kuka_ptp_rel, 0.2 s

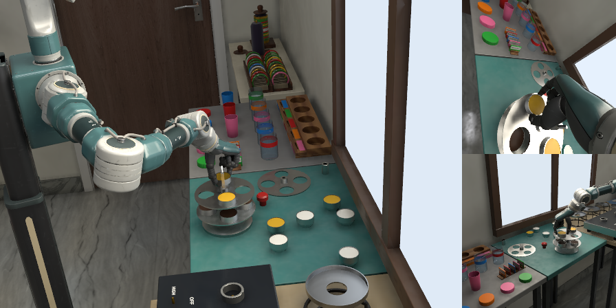R joints 71 81 -87 129 61 -46 27, 432 -210 925, -1 0 -100, 87 50 -1, 28, tips 14 17 124, 15 75 125, 7 45 63, -10 43 56, -22 42 51. Torso joints 705. Base. Camera 23 -1631 1745, 26 85 -46, 94 -34 -9

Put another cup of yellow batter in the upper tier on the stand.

PTP_REL {A1 4.32, A2 -0.09, A3 -5.23, A4 -0.16, A5 -0.57, A6 1.07, A7 0.71}
GRIP(13.0)
SET_thumb({thumb_x -0.3, thumb_y -3.4, thumb_z 0.4})
SET_index({index_x -0.1, index_y 2.9, index_z 0.5})
SET_torso({t1 -0.9})
